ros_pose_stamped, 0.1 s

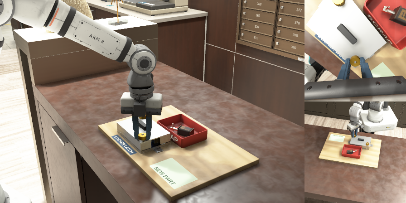R 425 -297 69, -1 1 -100, 47 -88 -1, 24. Camera -272 -832 560, 74 53 -40, 57 -82 -2
pose: {position: {x: 0.4249, y: -0.2968, z: 0.0690}, orientation: {x: -0.971, y: -0.241, z: 0.004, w: 0.004}}
gripper: {position: 0.0236}

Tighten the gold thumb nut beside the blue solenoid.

pose: {position: {x: 0.4274, y: -0.2969, z: 0.0689}, orientation: {x: -1.000, y: 0.010, z: 0.002, w: 0.003}}
gripper: {position: 0.0000}
